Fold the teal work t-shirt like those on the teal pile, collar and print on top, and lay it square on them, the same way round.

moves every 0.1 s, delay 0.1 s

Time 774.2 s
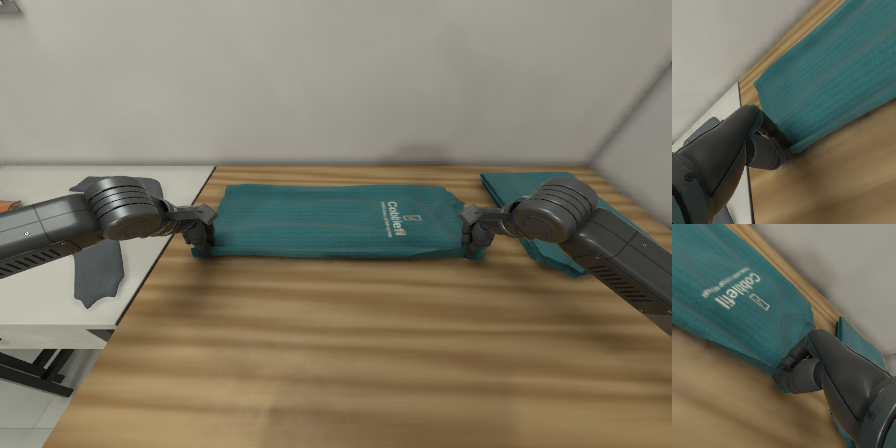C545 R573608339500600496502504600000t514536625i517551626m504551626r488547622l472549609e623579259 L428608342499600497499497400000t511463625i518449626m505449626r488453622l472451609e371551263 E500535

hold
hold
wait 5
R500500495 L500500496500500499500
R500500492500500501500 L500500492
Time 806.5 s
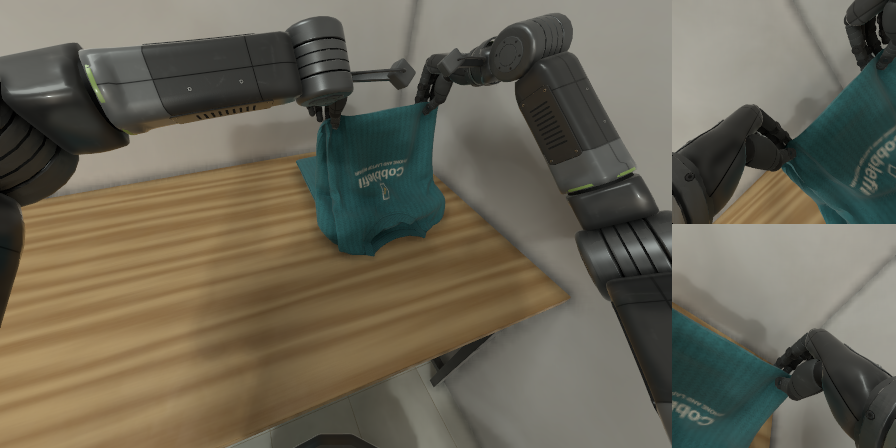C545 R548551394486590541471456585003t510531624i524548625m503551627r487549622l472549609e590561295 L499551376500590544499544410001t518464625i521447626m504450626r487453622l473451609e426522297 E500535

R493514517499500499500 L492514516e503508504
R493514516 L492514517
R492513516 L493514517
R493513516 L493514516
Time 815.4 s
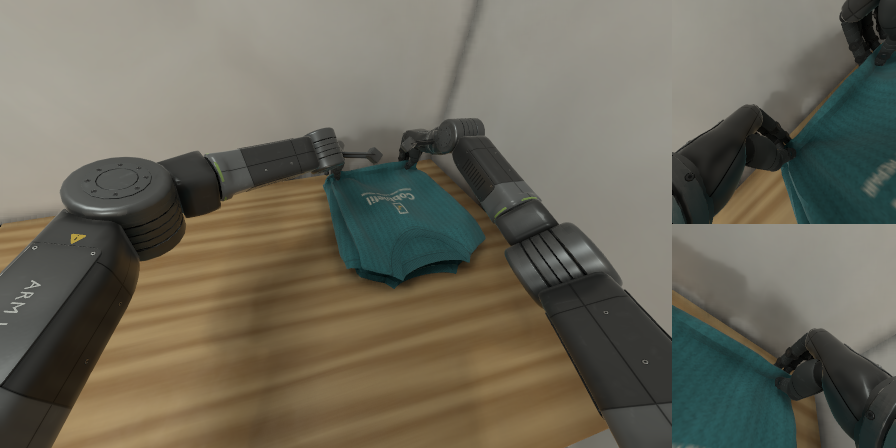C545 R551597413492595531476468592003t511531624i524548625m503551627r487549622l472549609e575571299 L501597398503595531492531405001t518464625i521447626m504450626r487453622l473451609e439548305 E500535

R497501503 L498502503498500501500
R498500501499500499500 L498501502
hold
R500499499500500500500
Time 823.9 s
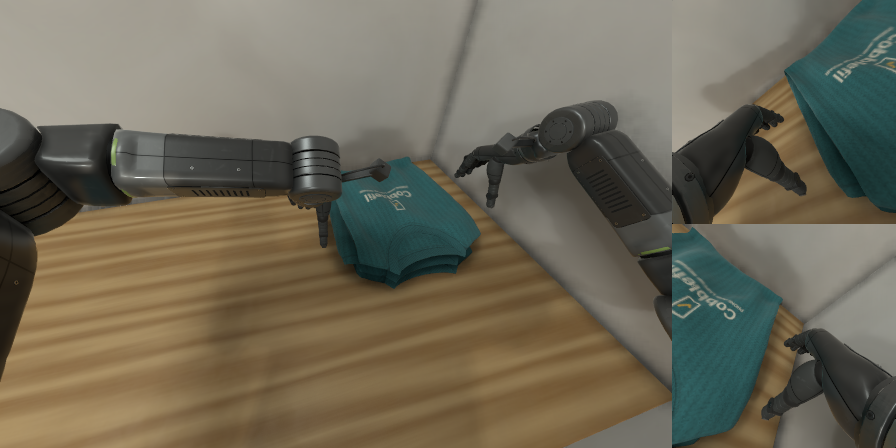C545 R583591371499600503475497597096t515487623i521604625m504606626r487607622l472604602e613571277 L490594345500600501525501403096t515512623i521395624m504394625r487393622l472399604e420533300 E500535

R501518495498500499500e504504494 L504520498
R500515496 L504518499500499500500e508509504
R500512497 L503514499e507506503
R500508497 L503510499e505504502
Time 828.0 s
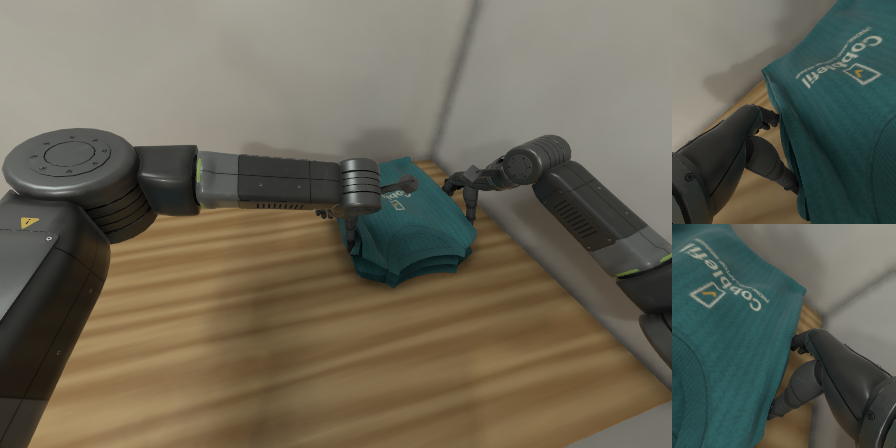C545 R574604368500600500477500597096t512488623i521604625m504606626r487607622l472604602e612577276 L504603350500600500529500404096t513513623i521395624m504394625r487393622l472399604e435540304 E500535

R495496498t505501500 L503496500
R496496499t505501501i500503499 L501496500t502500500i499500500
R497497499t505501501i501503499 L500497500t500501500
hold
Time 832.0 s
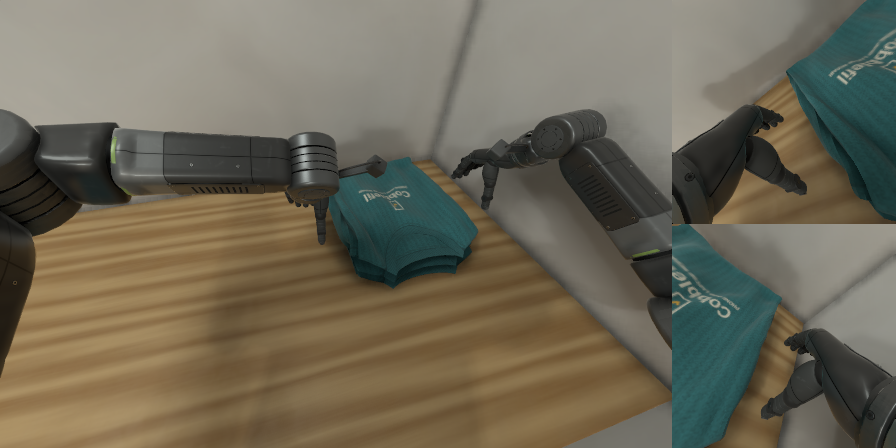C545 R583592374498600506476494597096t515488623i522606624m504606626r487607622l472604602e612572278 L488592348500600501525501403096t515512623i521394624m504394625r487393622l472398604e419533299 E500535

R495483505502500500500 L494484503502502500500
R494482505 L495482505502502500500
R493483505502499500500 L496483505501502501500
R493484504502499500500 L497484505501502501500
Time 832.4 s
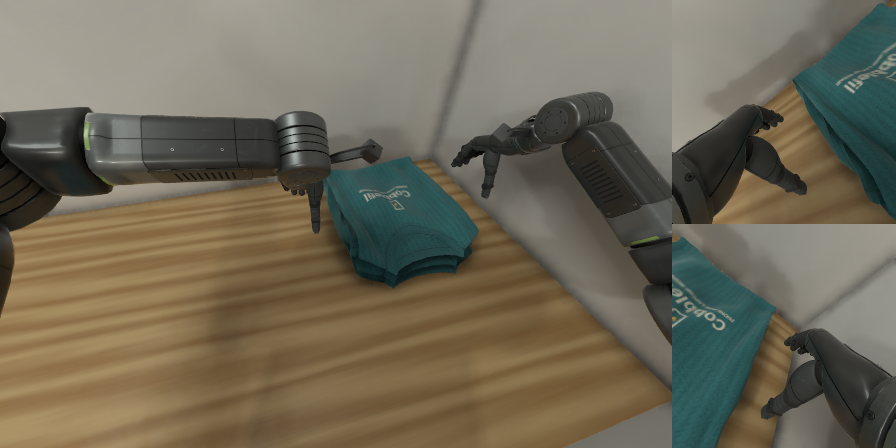C545 R581585376498600508476492597096t515488623i522606624m504606626r487607622l472604602e610569280 L486585350499600504522504403096t515512623i521394624m504394625r487393622l472398604e417530297 E500535

R493486503 L498486505
R494489502501500500500 L498489504501501500500
R495492502 L499492502
R497495501501500500500
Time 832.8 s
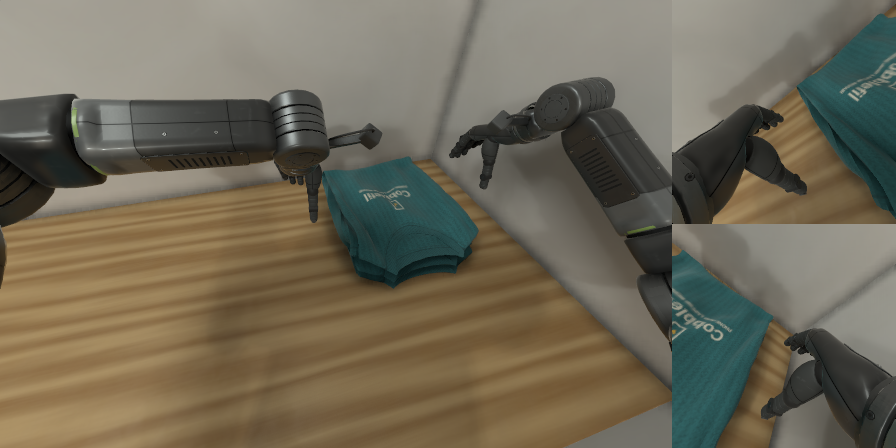C545 R579581378498599510475490596096t515488623i522606624m504606626r487607622l472604602e608567282 L486581352499600505520505402096t515512623i521394624m504394625r487393622l472398604e417528297 E500535

L499498500
hold
L499499499
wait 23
B494499500
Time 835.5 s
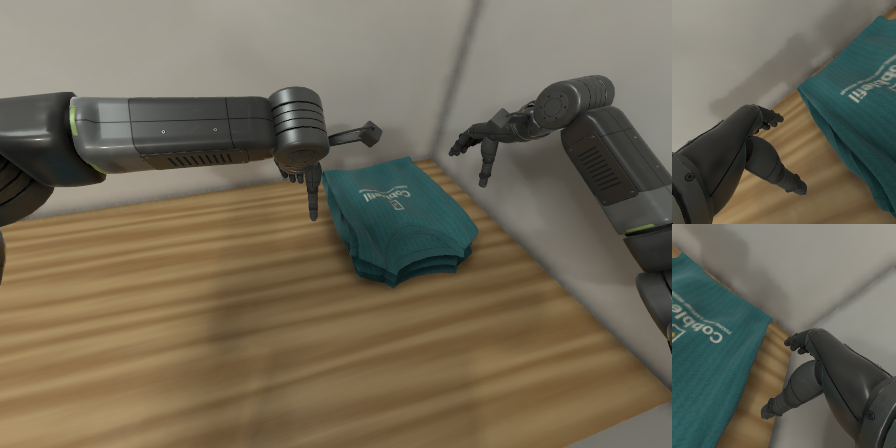C545 R579580379498599511475489596096t515488623i522606624m504606626r487607622l472604602e608567283 L486580352499600505520505402096t515512623i521394624m504394625r487393622l472398604e417528297 E500535

B482497500
B469494500
B458492500
B449491500
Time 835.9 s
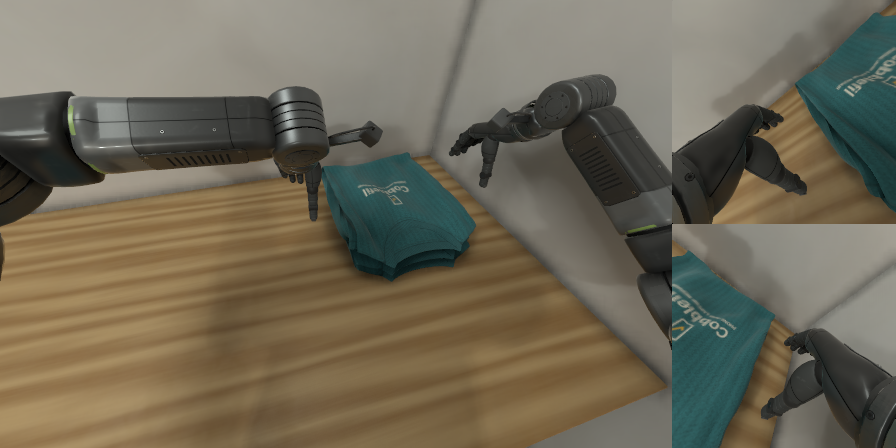C545 R579580377498599510475490596096t515488623i522606624m504606626r487607622l472604602e608567280 L486580351499600504520504402096t515512623i521394624m504394625r487393622l472398604e417527294 E500535

B442490500
B438489500
B437488500
B438488500
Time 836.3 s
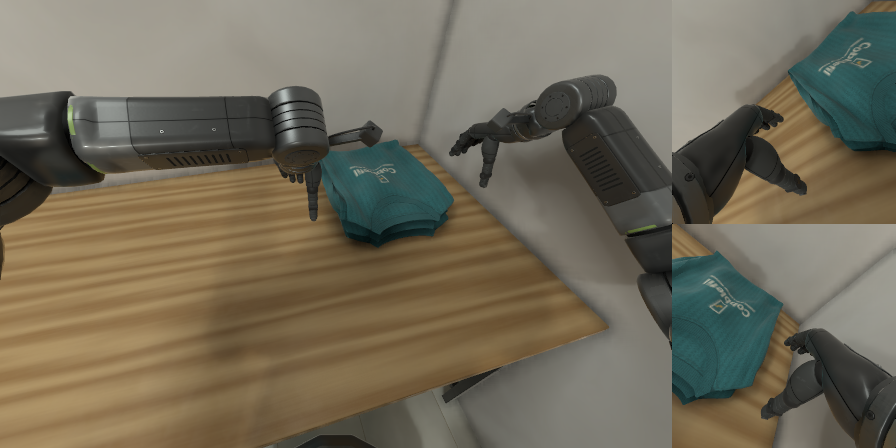C545 R579580378498599511475489596096t515488623i522606624m504606626r487607622l472604602e608567282 L486580352499600505520505402096t515512623i521394624m504394625r487393622l472398604e417527296 E500535

B443489500
B450491499
B459493499
B468495500
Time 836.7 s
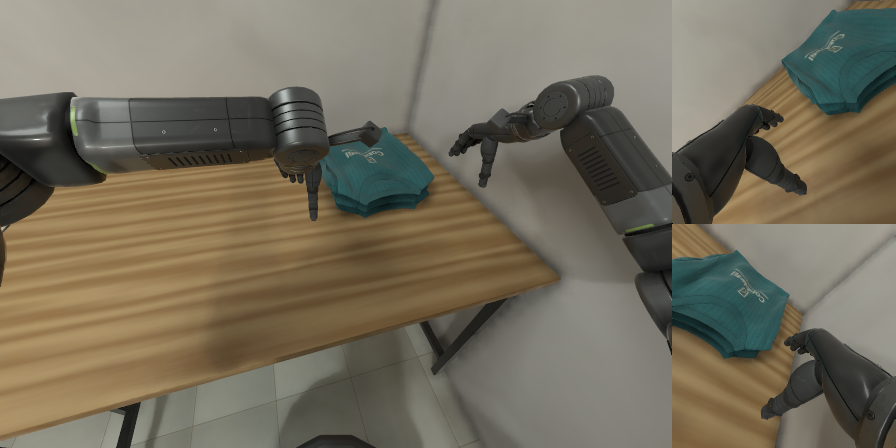C545 R578580379497599511475489596096t515488623i522606624m504606626r487607622l472604602e607567284 L486580353499600505520505402096t515512623i521394624m504394625r487393622l472398604e417528298 E500535

B481497501
hold
hold
hold
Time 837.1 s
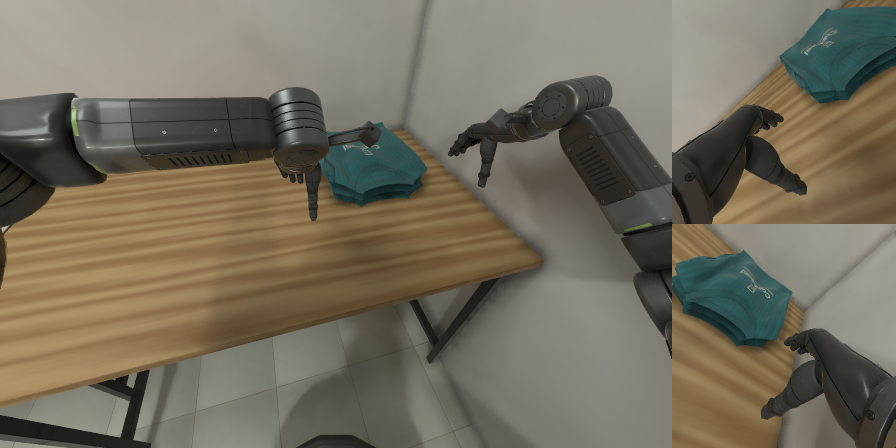C545 R578580379498599511475489596096t515488623i522606624m504606626r487607622l472604602e607567285 L486580353499600505520505402096t515512623i521394624m504394625r487393622l472398604e417528298 E500535

hold
hold
hold
hold
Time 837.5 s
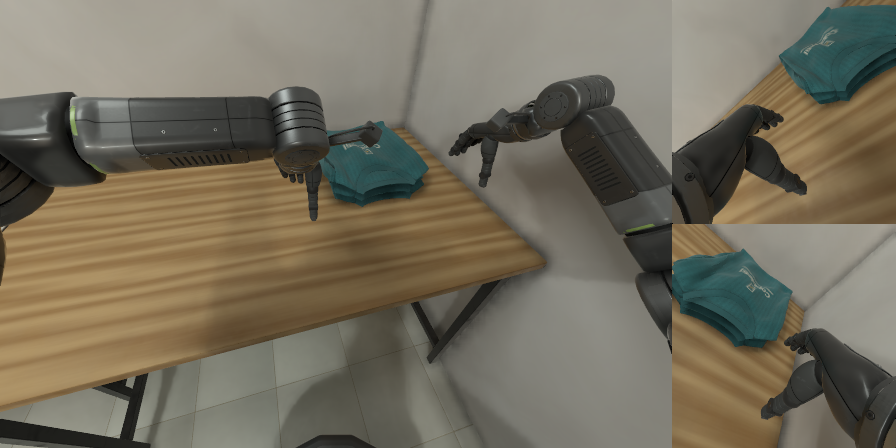C545 R579580378498599511475489596096t515488623i522606624m504606626r487607622l472604602e608567282 L486580352499600505520505402096t515512623i521394624m504394625r487393622l472398604e417527296 E500535

hold
hold
hold
hold
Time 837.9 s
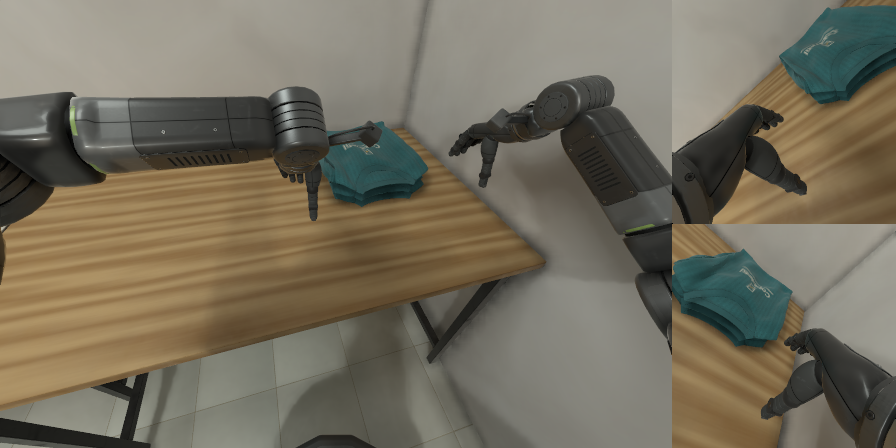C545 R579580379498599511475489596096t515488623i522606624m504606626r487607622l472604602e608567283 L486580352499600505520505402096t515512623i521394624m504394625r487393622l472398604e417528297 E500535

hold
hold
hold
hold
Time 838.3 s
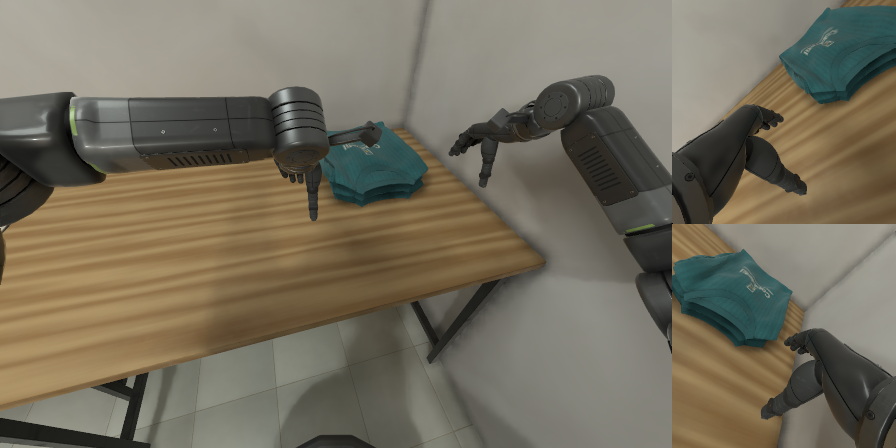C545 R579580379498599511475489596096t515488623i522606624m504606626r487607622l472604602e608567283 L486580352499600505520505402096t515512623i521394624m504394625r487393622l472398604e417527297 E500535

hold
hold
hold
hold
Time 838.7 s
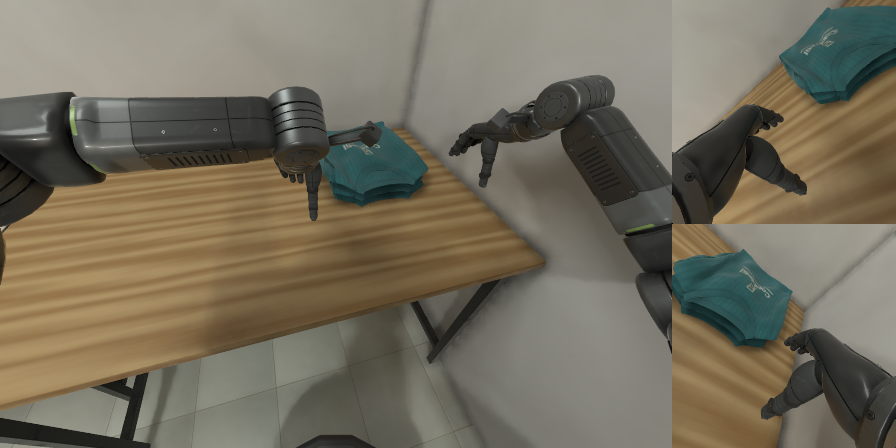C545 R579580379498599511475489596096t515488623i522606624m504606626r487607622l472604602e608567283 L486580352499600505520505402096t515512623i521394624m504394625r487393622l472398604e417527297 E500535

hold
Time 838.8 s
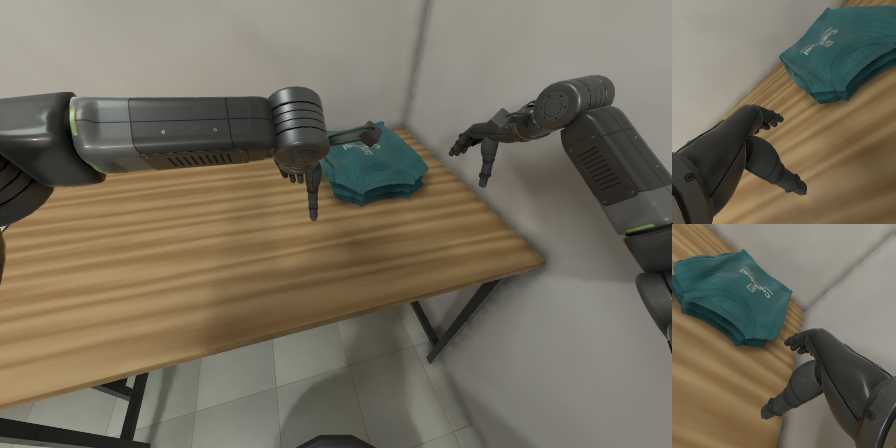C545 R579580379498599511475489596096t515488623i522606624m504606626r487607622l472604602e608567283 L486580352499600505520505402096t515512623i521394624m504394625r487393622l472398604e417527297 E500535

hold
hold
hold
hold
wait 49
done
